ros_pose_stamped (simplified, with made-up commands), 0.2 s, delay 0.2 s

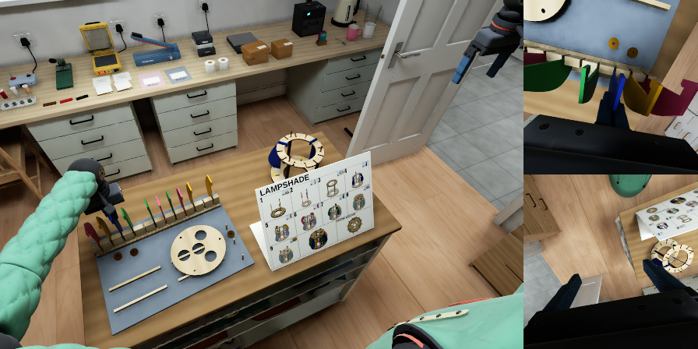R 630 -389 537, 0 0 -100, 0 100 0, 110. L 753 676 127, 0 0 -100, -19 98 0, 3. Base. Camera 107 410 970, 61 -22 -76, -31 -95 3
right_pose: {position: {x: 0.6302, y: -0.3894, z: 0.5366}, orientation: {x: 0.000, y: -1.000, z: 0.000, w: 0.001}}
right_gripper: {position: 0.1100}
left_pose: {position: {x: 0.7526, y: 0.6760, z: 0.1272}, orientation: {x: -0.095, y: 0.995, z: -0.002, w: 0.002}}
left_gripper: {position: 0.0031}
base: {forward: 0.0000, left: 0.0000, turn_left: 0.000}

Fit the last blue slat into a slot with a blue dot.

right_pose: {position: {x: 0.6301, y: -0.3901, z: 0.5364}, orientation: {x: 0.000, y: -1.000, z: 0.000, w: 0.001}}
left_pose: {position: {x: 0.7519, y: 0.6764, z: 0.1442}, orientation: {x: -0.095, y: 0.995, z: -0.002, w: 0.003}}
left_gripper: {position: 0.0000}
